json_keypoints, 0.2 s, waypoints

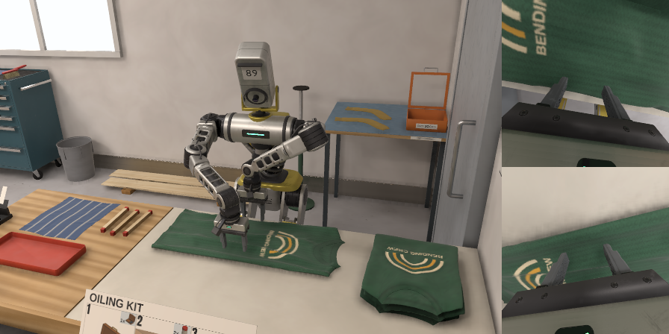R 506 41 846, -15 0 -99, 1 -100 0, 65. L 294 40 846, 1 0 -100, 1 -100 0, 65. Base. Camera 1726 554 1729, -86 -31 -40, -32 95 -4
{"right": {"points": [524.8, 41.7, 964.4, 505.9, 84.2, 845.9, 506.7, -1.2, 845.9]}, "left": {"points": [292.9, 40.1, 965.8, 294.9, -2.5, 845.8, 294.0, 82.3, 845.7]}, "base": [0.0, 0.0, 0.000]}

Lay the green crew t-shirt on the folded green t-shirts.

{"right": {"points": [524.8, 41.7, 961.4, 505.9, 84.2, 842.9, 506.7, -1.2, 842.9]}, "left": {"points": [293.6, 39.9, 962.8, 295.6, -2.6, 842.8, 294.7, 82.2, 842.8]}}
